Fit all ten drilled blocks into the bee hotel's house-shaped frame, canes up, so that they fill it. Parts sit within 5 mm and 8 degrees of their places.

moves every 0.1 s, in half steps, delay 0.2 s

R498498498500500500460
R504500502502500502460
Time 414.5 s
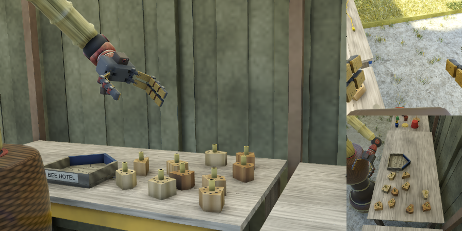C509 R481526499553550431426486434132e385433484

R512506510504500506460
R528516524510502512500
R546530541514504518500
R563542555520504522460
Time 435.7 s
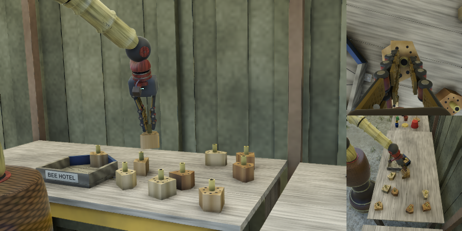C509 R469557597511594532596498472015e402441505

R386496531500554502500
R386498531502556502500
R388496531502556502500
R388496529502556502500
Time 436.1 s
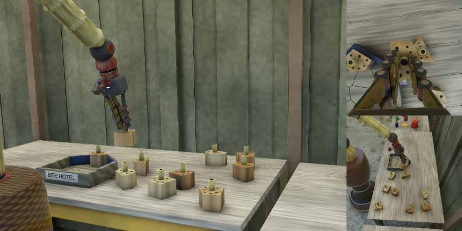C509 R446557604523594526579498438015e391438505

R388498529502554502500
R388502529500554502500
R388506529500554502500
R404516527502546502500
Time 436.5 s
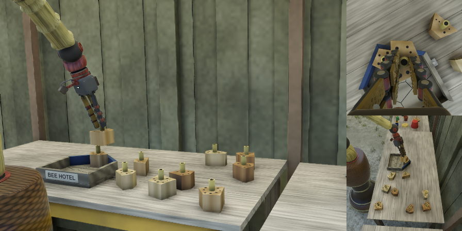C509 R426557610530594518554499416015e384440510

R432536519502532502500
R464546506502518502500
R488538500
R500522496
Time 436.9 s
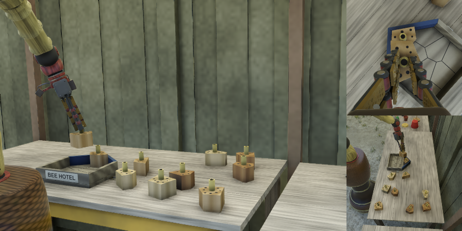C509 R408564615534594509528499404015e379444519

hold
hold
hold
hold
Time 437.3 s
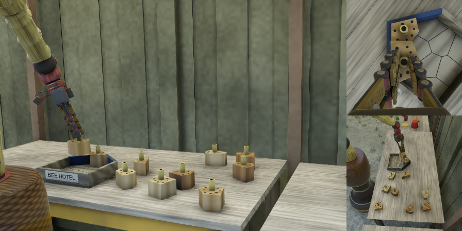C509 R408567615533594510527500404015e379445520

hold
hold
R504496498
hold
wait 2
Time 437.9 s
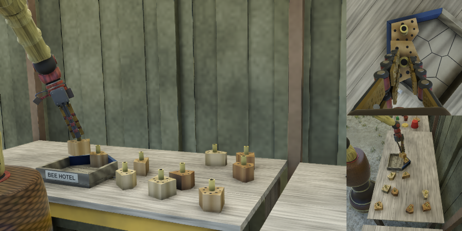C509 R408567615533594510527500404015e380446520

R498498500
R496500502500502500500
R494500502
R496502500
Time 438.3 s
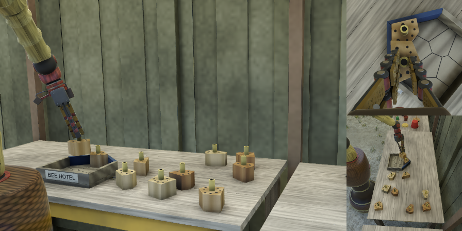C509 R407567616533594509527500404015e379446520

R498506498
R500512498
R502518498
R502522500
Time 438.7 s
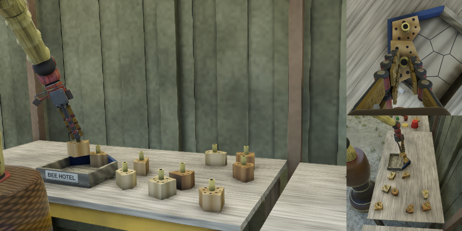C509 R406569616533594509527500404015e379447522

R502524500
R502524500
R502524498
R502524498
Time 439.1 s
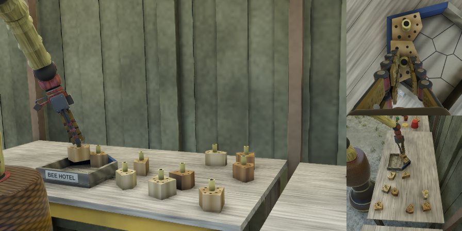C509 R407574617533594509527500404015e379449524

R500520498
R502516498
R502510498
R502506498
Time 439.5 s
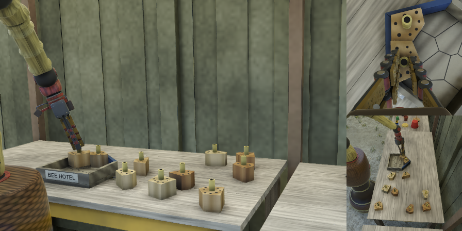C509 R407579617533594509527500404015e379451526

R502502498500500500500
hold
hold
R500500496500500500516
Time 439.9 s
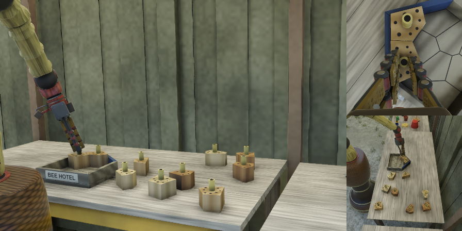C509 R407580617533594509527499404015e380452527

hold
hold
hold
hold
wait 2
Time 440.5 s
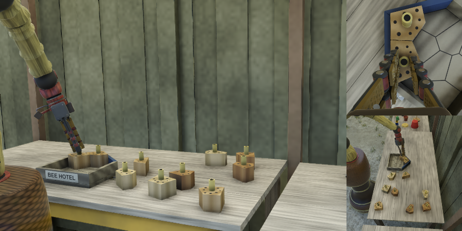C509 R406581617533594508527499404028e379452527

hold
R502488498
R502476498
R512460492
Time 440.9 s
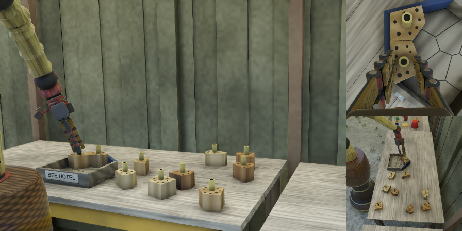C509 R407580617533594508527499404031e379452527

R530448480
R554450465
R577466451
R591484443
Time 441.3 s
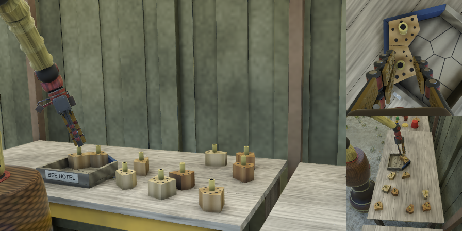C509 R412572614533594509527500404031e381447521

R595492441
R595492443500502500500
R595494441
R595494441
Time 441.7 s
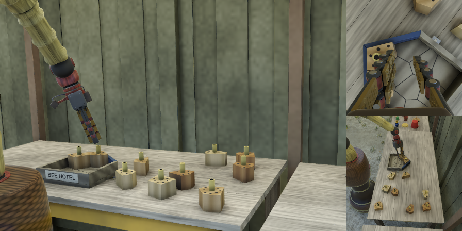C509 R433570601533594509526500403031e387443513

R595498441
R595496441
R593498441e528502484
R593496441500500500500e528502486
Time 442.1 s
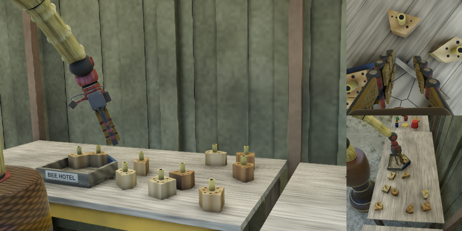C509 R450570591532594509526500403031e392442508

R593498441e530502490
R595496443e532502492
R595498443
R593498441
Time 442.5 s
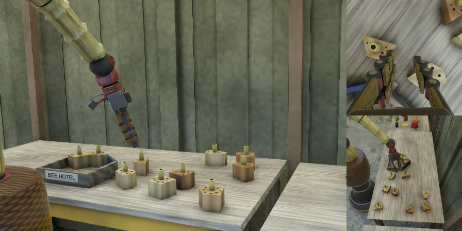C509 R472569578532594509526500404031e398441505

R593498441500502498500
R593500443
R593502443
R585506447
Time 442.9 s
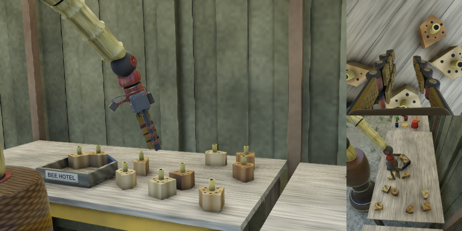C509 R489570567532594509526501403031e406442503

R573510455
R552512467
R526516480
R508510492
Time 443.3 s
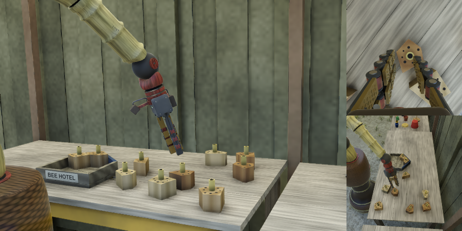C509 R505573558532594509526500403031e414444503

hold
R498498500500500500500
hold
hold
